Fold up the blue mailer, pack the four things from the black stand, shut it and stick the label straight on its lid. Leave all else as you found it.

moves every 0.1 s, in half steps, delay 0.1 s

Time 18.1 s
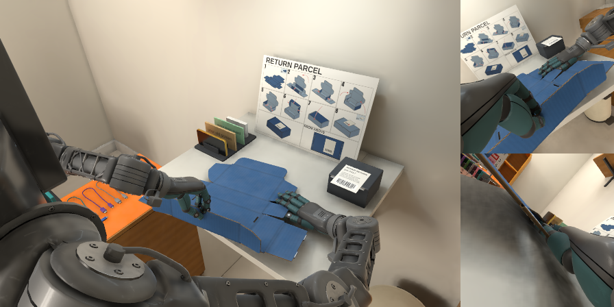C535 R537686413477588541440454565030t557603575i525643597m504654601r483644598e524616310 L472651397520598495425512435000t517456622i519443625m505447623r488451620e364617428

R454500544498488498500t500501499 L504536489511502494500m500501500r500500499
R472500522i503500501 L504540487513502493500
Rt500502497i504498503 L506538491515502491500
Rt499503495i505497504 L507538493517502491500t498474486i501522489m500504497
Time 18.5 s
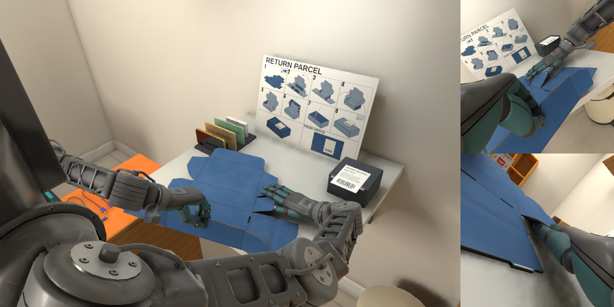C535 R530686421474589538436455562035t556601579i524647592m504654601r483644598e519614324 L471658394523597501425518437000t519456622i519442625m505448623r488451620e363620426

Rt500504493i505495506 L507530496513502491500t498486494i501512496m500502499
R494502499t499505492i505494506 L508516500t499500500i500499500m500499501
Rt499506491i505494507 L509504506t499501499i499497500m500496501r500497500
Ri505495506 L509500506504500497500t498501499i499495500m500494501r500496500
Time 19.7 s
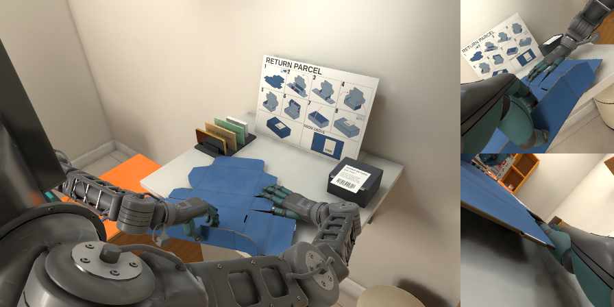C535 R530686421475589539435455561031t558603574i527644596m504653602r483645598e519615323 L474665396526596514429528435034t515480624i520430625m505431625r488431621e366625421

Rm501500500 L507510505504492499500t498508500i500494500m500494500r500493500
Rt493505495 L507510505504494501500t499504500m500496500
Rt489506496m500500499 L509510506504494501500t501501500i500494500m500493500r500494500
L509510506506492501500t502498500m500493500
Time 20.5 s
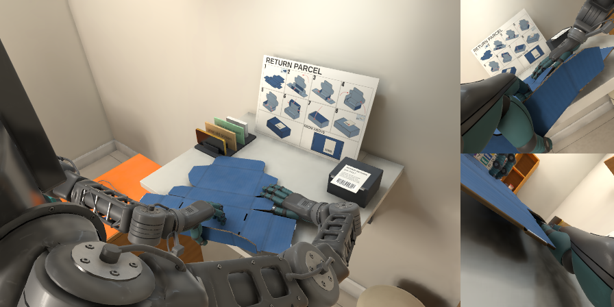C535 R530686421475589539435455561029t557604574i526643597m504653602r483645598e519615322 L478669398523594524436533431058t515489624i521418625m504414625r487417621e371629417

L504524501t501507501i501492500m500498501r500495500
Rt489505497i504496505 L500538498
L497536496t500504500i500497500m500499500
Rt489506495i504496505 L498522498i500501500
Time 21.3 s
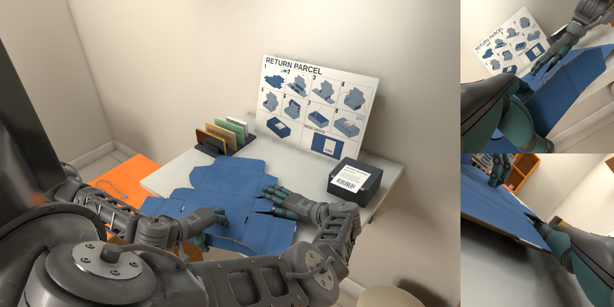C535 R530687421476589539435455561031t557602577i526643597m504653602r483645598e519615323 L478674399524593527438536430065t516491625i521411625m503411624r487415621e372631414

R487468484t487508492i504496504e532504443 L493538495t499501500i500502500m501502501r500497500e500500498
R476458470t489507493i504495505 L493546495t499506500i500499500m501499501r500493500
R465460456t488509490 L493546495t499508500i500498501r500493500
R459476447 Li500499501r500495500
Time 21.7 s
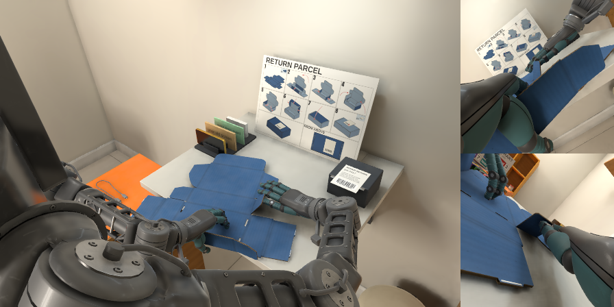C535 R527680418476589539435455562024t548608571i526641599m504653602r483645598e524615314 L478676398526592529439539431069t515493625i521409625m503408623r487412622e372631414

R456492443t498502497 Lt500503500m501503503
R459508445502496500500t498501499 Li500503501m501505504
R461522449t503498502
R477524468t506497504i508495506 Li501503500m501505504
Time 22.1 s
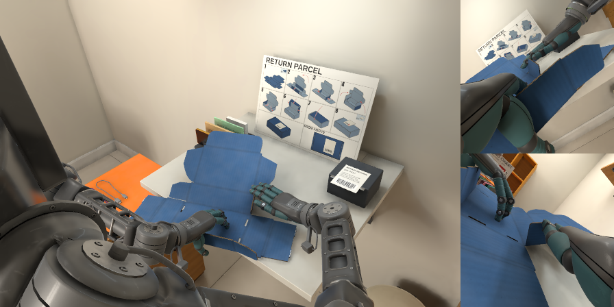C535 R520676410474588540437453563025t546610568i522647592m504653602r483645598e528617298 L478676398527592529439540431075t515497625i520407625m503406623r487409622e372631414

R503516495t506496504i509494508e502496512 Li501504500m501506504
R529512521t506497502i509492510 L493516497
R543512534t504497502i510491512 L489484494m502507505
R545518534t503498502i509491511 L488444490488504511500m501508504e498486521
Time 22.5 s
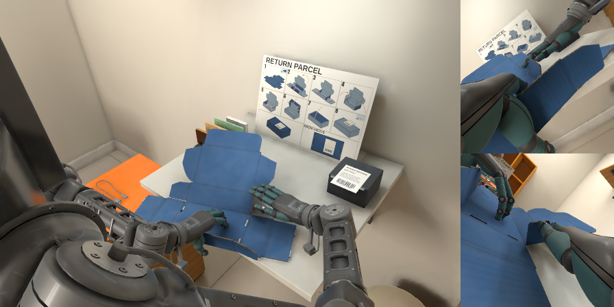C535 R522677412473588540437453562029t553606572i526647592m504653602r483645597e527617299 L478676398525592529439539431075t515497625i521409625m504406625r487409622e372631414

R540522529t500499502i506489511 L490402490484510513500i500501500e504476532
R533514522t501499501i500496504 L497378494483516516500i500499500m500499498e512468540
R519504513i494503497 L500376500483520518500i500498500m499496497e520464541
R507502503t501500500i494506494 L501400506485528519500m499495497
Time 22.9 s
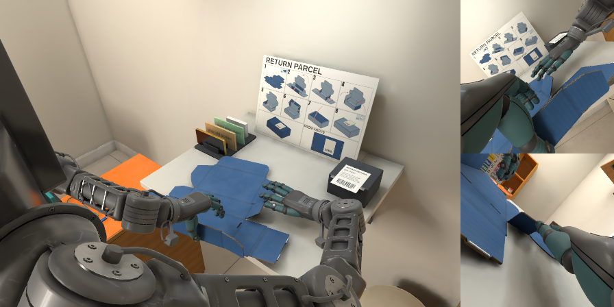C535 R530680417474588539436454561026t555604574i533637603m504653602r483645597e525615312 L476656396519596518431526433071t515497625i521411625m505413627r487408622e372628419

Ri495505495 L501438516489540518500
L502470530493556516500t500501500i500498500m500498500r500499500
L504488542494570513500
Rt501500500 L505498548494578513500t500502500m500499500r500498500
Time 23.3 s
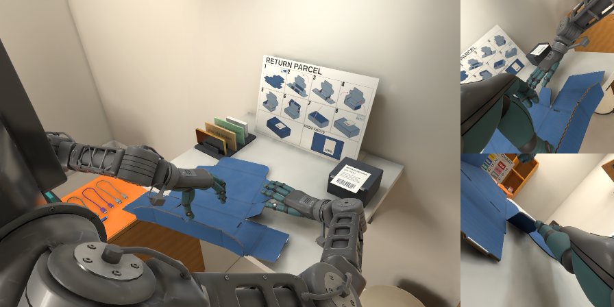C535 R530680417475589539435454561029t556604574i527643597m504653602r483645597e524615313 L476645399511599508410513457074t515498625i521409626m504408625r487408622e371618429

L506500550494580513500m500499500
L505504546494578511500t500502500i500498500m500498500r500498500
Rt499500500 L506512540496574509500
L507536533498574509500t500502500i500497500m500498500r500498500
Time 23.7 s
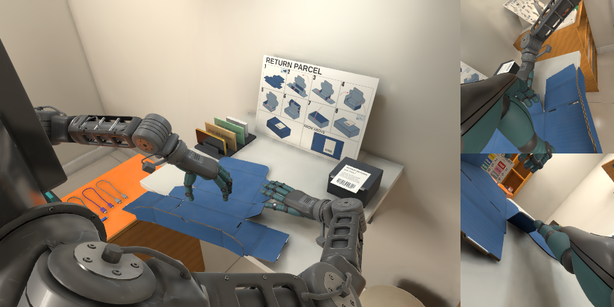C535 R530680417475589539435455561030t558603574i527643597m504653602r483645597e524615313 L477645408504600501401504511078t515500625i521407626m504407625r487406622e365604438

L507566523499576506500
R514500489500502500500 L507578515498564502500t500502500
R537500470500508500500t498501500 L504570507500542500500m500499500
R563498449500514500500t500500501 L501560504500524502500m500499500r500499500
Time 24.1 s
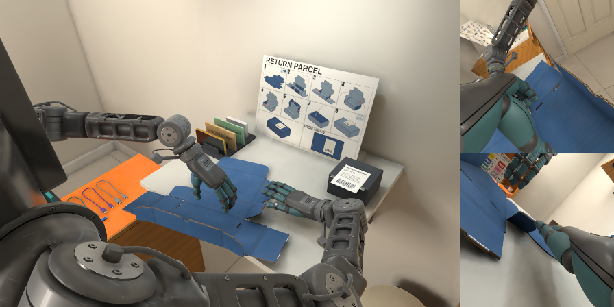C535 R532680416475589539436455562030t556604574i527643597m504653602r483645597e525615312 L478657413500600500416500555082t515502625i521405626m504405625r487405622e370602440

R579496434500518500500t501500500e526494438 L500558502500518502500e519512492
R587496424500522500500t501500500e526492426 L500556502500516500500
R586496420500528500500e522494414 L502550502502512500500
R573496414500530502500t499500500e518498403 L500546500
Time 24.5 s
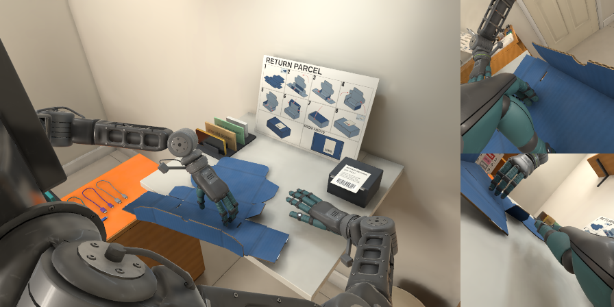C535 R548679403481589542445455570030t557604574i527643597m504653602r483645597e529614300 L478668414500600500424500565083t515502625i521405626m504405625r487404622e374605438

R558492413500530502500e512492396 L498542500500502500500
R532480414500526500500 L494538501
R497464413500518500500 L492538500i499499500m499497501
R465452413500512500500 L490538500m498495502
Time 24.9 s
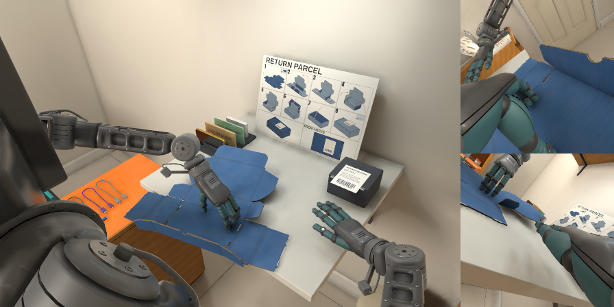C535 R558676386489589545460455580029t555604574i527643597m504653602r483645597e532612279 L479671414501600500426501567083t516504624i522405626m506408624r487404622e375606437

R448446412500508500500 Lt498498500
R446448421500506500500e497436393 Lm497494502
R455456436500504500500e499438421 Lt498497500m497493502
R471470459500502502500 Li498499499
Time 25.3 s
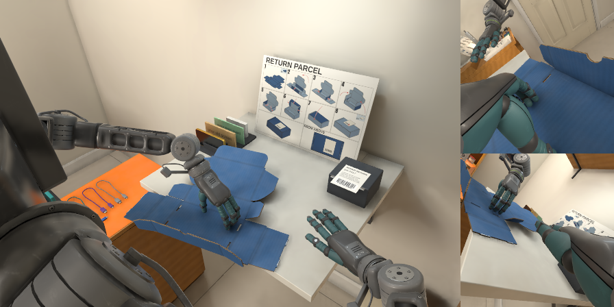C535 R548666369493589545465455582030t556604574i527643597m504653602r483645597e532602254 L479671414501600500426501567083t516504624i522405626m505407624r487404622e375607437

R486486480 Lm497492502
Lt498496501m497491502
Lt497496501i500499500m496490502
Lt497496501i501500500
Lt497496501i501500501m496489503
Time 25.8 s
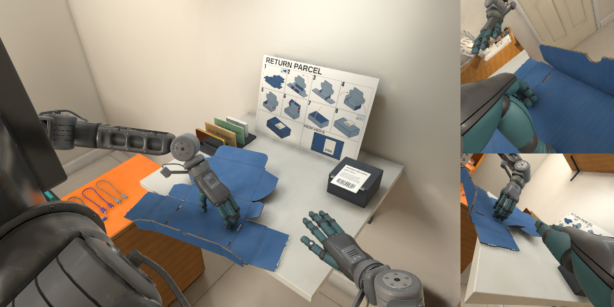C535 R546663366492589546466454582030t556604574i527643597m504653602r483645597e532596248 L479671414501600500426501567083t516503624i520404625m505407624r487404622e375607437

Lt497495501
R501500494 Lm495488502
Lm495488502
R501498494 Lm495488502
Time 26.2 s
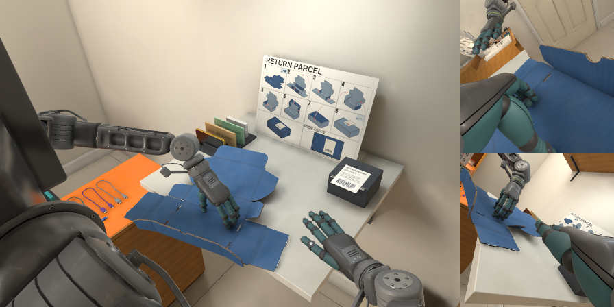C535 R546663365492589546466454582030t556604574i527643597m504653602r483645597e532596248 L479671414502600500426501567082t516502625i521404626m505406625r487404622e375607437

Lt497496500m495487502
R501500496
Lt496496500m494486502
Rt510492504i499495505m500498502 Lm494486501
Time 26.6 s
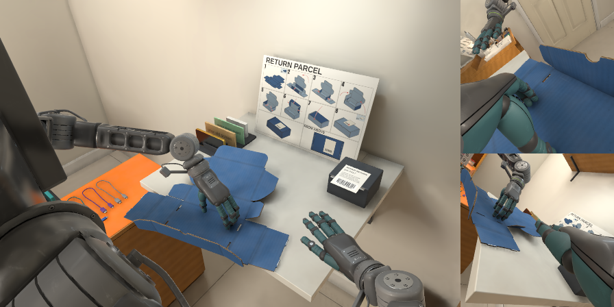C535 R546663365492589546466454582030t556604574i527643597m504653602r483645597e532596248 L479671414502600500426502567082t516502624i521404626m505406625r487404622e375607437

Rt523468520i497484515m500487511r501495506
Rt514438538i496476520m500471519r502484514
Rt480414546i495470521m500468518r503476518 Lm494486501
Rt441413531m500473512r504472517 Lt496497500m494485501
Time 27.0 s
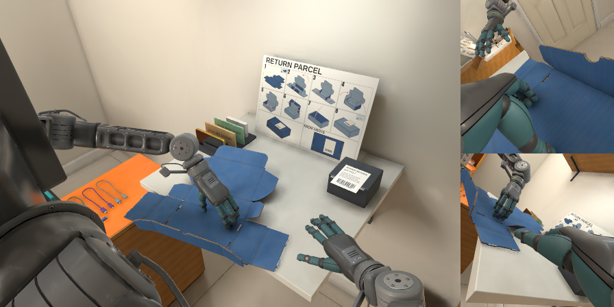C535 R546663365492589546466454582052t576562602i524625614m504632617r484634607e532596248 L479671414502600500426502567082t515502624i521404626m504405625r487404622e375607437

Rt449444513i498486507m500480506r503483509 Lm494485500
Rt466470499r502486506
Rt488489497 Lm494485500
Rt493495499m500498500 Lt496498500m495486500
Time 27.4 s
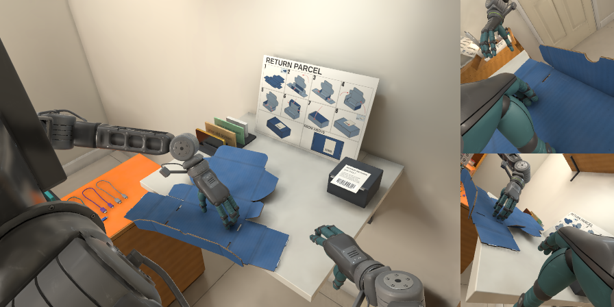C535 R546663365492589546466454582096t520491624i521606624m504608626r488610621e532596248 L479671414502600500426502567083t515502624i521404626m503404625r487404622e375607437

R495496505r500498500
R477490529498496500500m500499500 Lm496486500
R458482557498492500500t500502501i500499501m500498500r500498500 Lm496486501
R443474581498488498500
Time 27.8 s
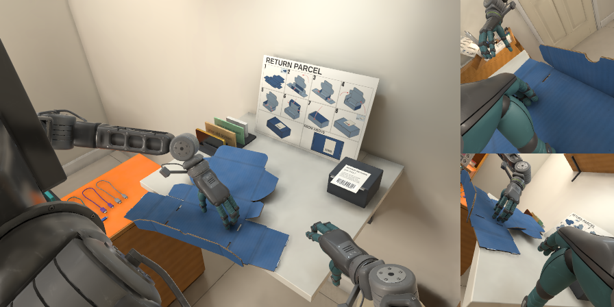C535 R543662369491589545464455582096t515488623i521606624m504606626r488606622e532597249 L479671414502600500425502567083t515502624i521404626m503403625r487404622e375606437

R433470593498486498500t500502501i500498501m500498500r500498500e524514569
R430468597496486499500 Lm497487501
R430470597496488501500t500502501m500501500r500498500
R429470596496488501500t500506502i500497501m500499500 Lm497488501
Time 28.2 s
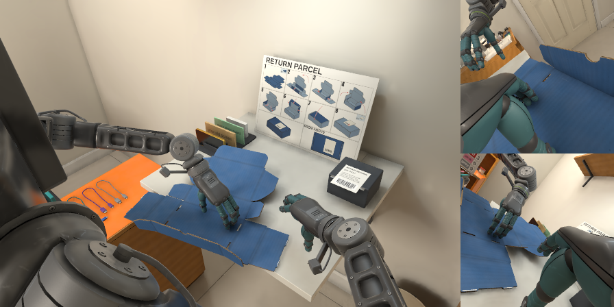C535 R529656389488590542457457579096t515490624i521603625m504604626r488604622e536600263 L479671414502600500425502567083t516502624i521404626m503403625r487404622e374607437

R429470596498486500500t500501500i500499500m499500500r500498500 Lt495498501
R429468596498486498500t500506501i500496501m500498500e506506603
R430474591496486501500t500499500i500502500m500501500e502502604 Lm497488501
R436486578498490500500t500506502i500501500m500498500e495502591 Lt497498500m499494501
